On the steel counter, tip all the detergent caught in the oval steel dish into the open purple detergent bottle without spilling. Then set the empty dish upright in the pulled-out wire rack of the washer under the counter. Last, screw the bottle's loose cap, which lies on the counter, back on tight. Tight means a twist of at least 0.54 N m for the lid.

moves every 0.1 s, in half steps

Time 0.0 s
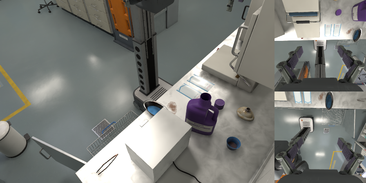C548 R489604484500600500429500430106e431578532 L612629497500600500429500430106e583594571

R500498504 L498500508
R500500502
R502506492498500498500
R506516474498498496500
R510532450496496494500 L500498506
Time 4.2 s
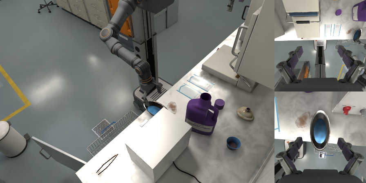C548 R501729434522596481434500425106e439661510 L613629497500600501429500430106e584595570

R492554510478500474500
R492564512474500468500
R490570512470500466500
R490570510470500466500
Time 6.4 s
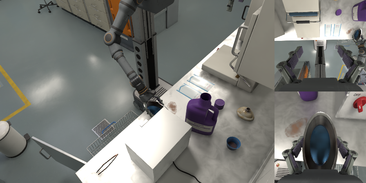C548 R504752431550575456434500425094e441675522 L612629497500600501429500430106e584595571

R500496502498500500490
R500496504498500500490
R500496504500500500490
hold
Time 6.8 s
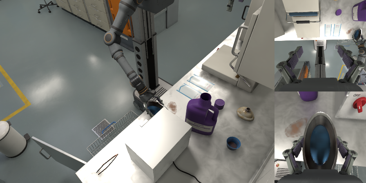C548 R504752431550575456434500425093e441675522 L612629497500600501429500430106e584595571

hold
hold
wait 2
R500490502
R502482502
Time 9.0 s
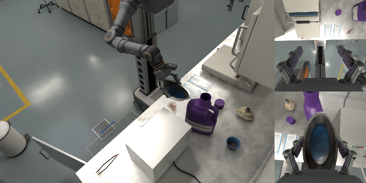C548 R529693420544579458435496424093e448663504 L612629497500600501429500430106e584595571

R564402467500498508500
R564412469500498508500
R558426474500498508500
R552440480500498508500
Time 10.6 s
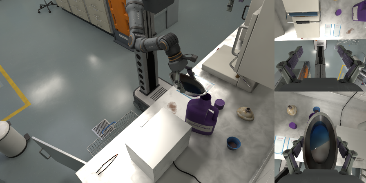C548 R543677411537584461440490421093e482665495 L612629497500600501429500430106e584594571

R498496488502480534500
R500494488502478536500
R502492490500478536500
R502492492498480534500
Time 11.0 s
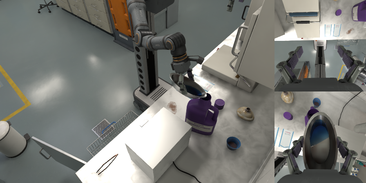C548 R543677408523591466454480414093e493660493 L613629497500600501429500430106e584594571

R502490494498482528500
R502490496498486522500
R502490498498488518500
R502490498498490516500
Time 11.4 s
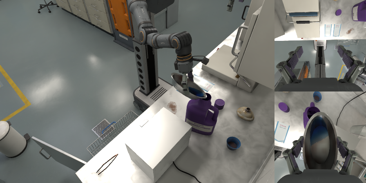C548 R543676407514593467464474410093e500655492 L613629497500600501429500430106e584594571

R502490500498490516500
R504490500498490514500
R504490500496490514500
R502490498496490514500
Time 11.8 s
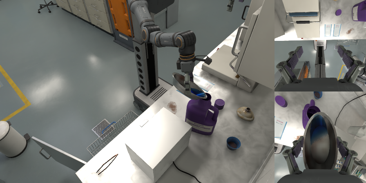C548 R544675406509594467471471409093e503653492 L613629497500600501429500430106e584594571

R502490500496490516500
R504490500496490516500
R504490500496490516500
R504490500496490514500
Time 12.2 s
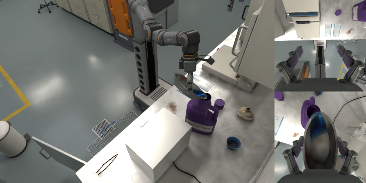C548 R544674405502594466479467408093e507650492 L613629497500600501429500430106e584594571

R504490500496490514500
R504490500496490514500
R504490500496492516500
R506488502494490516500
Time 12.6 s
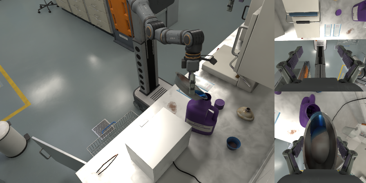C548 R545673404497593464486464408093e510648493 L613629497500600501429500430106e584594571

R506488502494490516500
R506488502494490514500
R506488502494490514500
R506488502494490514500
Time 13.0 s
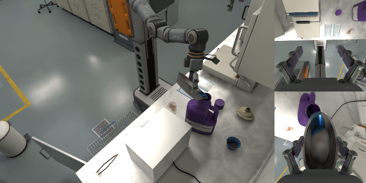C548 R546672403491592461494461408093e513646493 L613629497500600501429500430106e584594571

R506488502494490514500
R506488502494490516500
R508486504492488520500
R512484504490484524500
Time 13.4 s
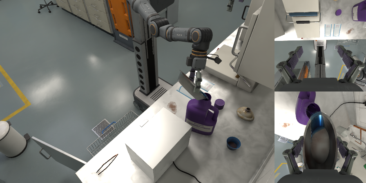C548 R547671403485589458504458409093e515645494 L613629497500600501429500430106e584594571

R514482504486480528500
R516480504484478532500
R518482506482476534500
R520482506480474534500
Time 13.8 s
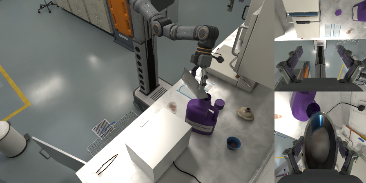C548 R550669402476582449522453415093e519646497 L613629497500600501429500430106e584594571

R520482508478474534500
R520484510478474534500
R518486512476476534500
R518488514476476532500
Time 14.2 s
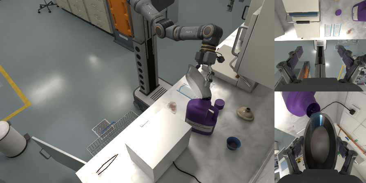C548 R553667403471572437540450423093e522652501 L613629497500600501429500430106e584594571

R518490514474476532500
R518490516474474530500
R518492518472474530500
R516492518472476528500
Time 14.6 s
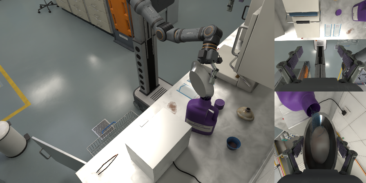C548 R556666405470556423560448439093e523661506 L613629497500600501429500430106e584594571

R512494518476480522500
R508496514482484516500
R504496510488490510500
hold
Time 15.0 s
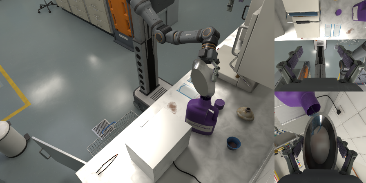C548 R558666406472546416569449449093e522668511 L613629497500600501429500430106e584594571

R500496506
hold
hold
hold
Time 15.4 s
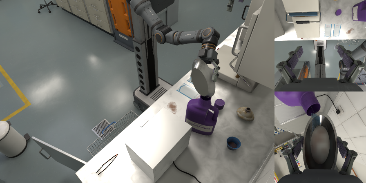C548 R558666406472545415570449450093e522668512 L613629497500600501429500430106e584595571

hold
hold
hold
R500496504
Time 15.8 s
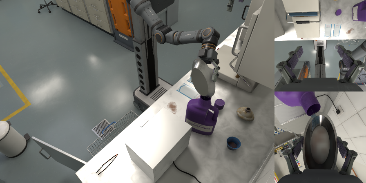C548 R558666406472545415570449450093e522669512 L613629497500600501429500430106e584594571

hold
hold
hold
hold
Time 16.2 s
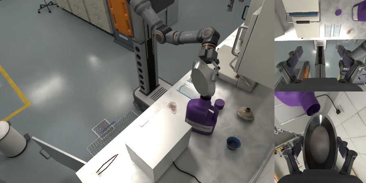C548 R558666406472545415570449450093e522668512 L613629497500600501429500430106e584594571

hold
hold
hold
hold
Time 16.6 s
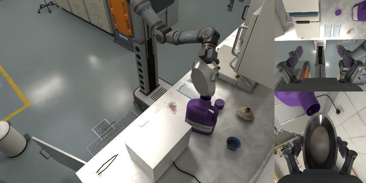C548 R558666406472545415570449450093e522668512 L613629497500600501429500430106e584594571

hold
hold
hold
hold
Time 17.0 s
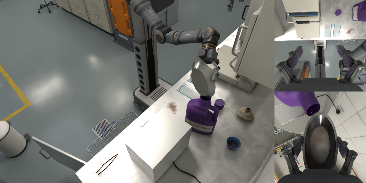C548 R558666406472545415570449450093e522668512 L613629497500600501429500430106e584594571

hold
hold
hold
hold
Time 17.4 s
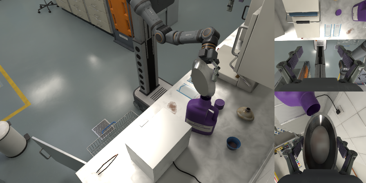C548 R558666406472545415570449450093e522668512 L613629497500600501429500430106e584594571

hold
hold
hold
hold
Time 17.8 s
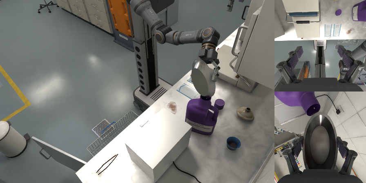C548 R558666406472545415570449450093e522668512 L613629497500600501429500430106e584594571

hold
hold
hold
hold
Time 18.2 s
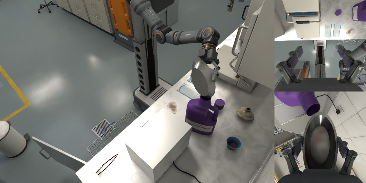C548 R558666406472545415570449450093e522668512 L613629497500600501429500430106e584594571

hold
hold
hold
hold
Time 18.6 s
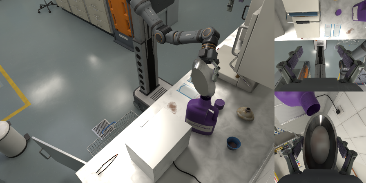C548 R558666406472545415570449450093e522668512 L613629497500600501429500430106e584594571

hold
hold
hold
hold
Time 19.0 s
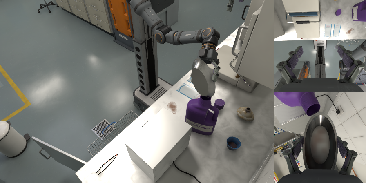C548 R558666406472545415570449450093e522668512 L613629497500600501429500430106e584594571

hold
hold
hold
hold
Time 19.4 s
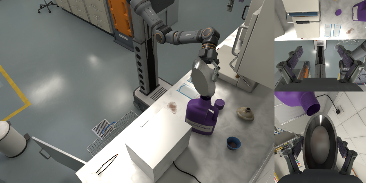C548 R558666406472545415570449450093e522668512 L613629497500600501429500430106e584594571

R498494504502502500500
R496490502504504498500
R494482500508508494500
R492476496512512488500
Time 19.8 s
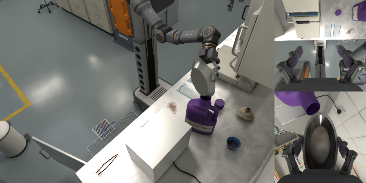C548 R557665406471548417568449447093e522667511 L613629497500600501429500430106e584594571

R488472494518516482500
R486472492522520476500
R482474492526524472500
R480476494526526470500
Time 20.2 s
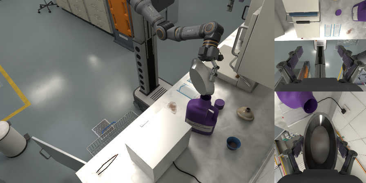C548 R555661404469561427555448434093e524658505 L613629497500600501429500430106e584594571

R478478496526528468500
R476480498526528466500
R470484500524530464500
R460492504520532464500
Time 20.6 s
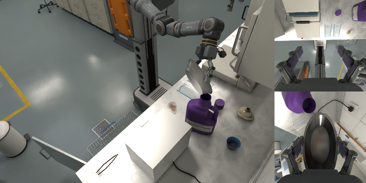C548 R552659403471575441534450420093e523646499 L613629497500600501429500430106e584594571

R438504507512538464500
R416516509504544466500
R390530513494550468500
R370542515488556470500
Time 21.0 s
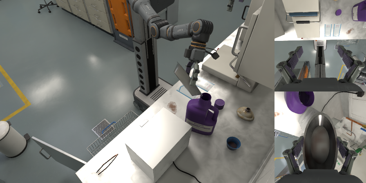C548 R539662403474581448504448415093e516649496 L613629497500600501429500430106e584594571

R360554521484560472500
R356562525482562472500
R358570529480560474500
R364578533480558476500
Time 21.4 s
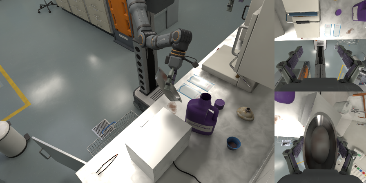C548 R517673406470581449469441425093e497663496 L612629497500600501429500430106e584594571

R370586537480556476500
R376592541480554476500
R382600545480552476500
R388604549480550478500
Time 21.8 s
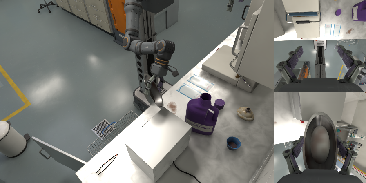C548 R498688412465579450442440445093e473671500 L612629497500600501429500430106e584594571

R396610551480546478500
R402612555480544478500
R408616557480542478500
R412620559480542476500
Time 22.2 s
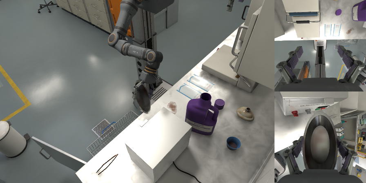C548 R483706419462577449425442468093e451669507 L612629497500600501429500430106e584595571

R416622559482540476500
R420624561482540476500
R424626561482538478500
R426628561482536478500
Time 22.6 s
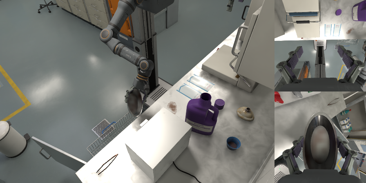C548 R471726428461577449414450491093e438665514 L612629497500600501429500430106e584595571

R428628561482534478500
R431630563482534478500
R433630563480534478500
R435632563480532478500
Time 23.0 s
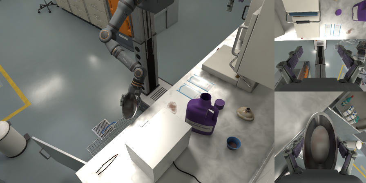C548 R461744435461576448409459509093e435670523 L612629497500600501429500430106e584595571

R437632563480532478500
R437632563480530476500
R436632561480530474500
R436632561480528474500
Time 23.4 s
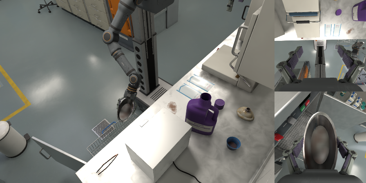C548 R451765444461575447408473529093e437678533 L612629497500600501429500430106e584595571

R438632559480528474500
R438630557480526474500
R444618550482524474500
R452602546486520476500
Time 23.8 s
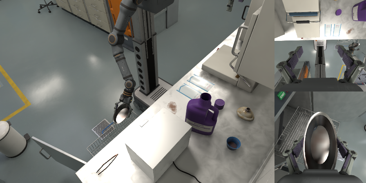C548 R440788453464574443411492546093e444686539 L612629497500600501429500430106e584595571

R466576536490514482500
R478552526494510486500
R488528516
hold
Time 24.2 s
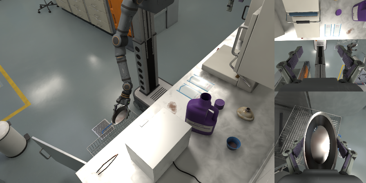C548 R436797456466575443414500550093e450689539 L612629497500600501429500430106e584595571

hold
hold
hold
hold
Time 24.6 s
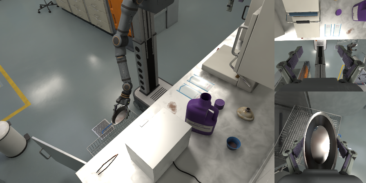C548 R436797457466575443414500551093e451690539 L612629497500600501429500430106e584595571

hold
hold
R502496500
hold
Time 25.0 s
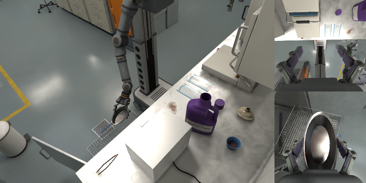C548 R436797457466575443414500551093e451690539 L612629497500600501429500430106e584595570

hold
hold
hold
hold
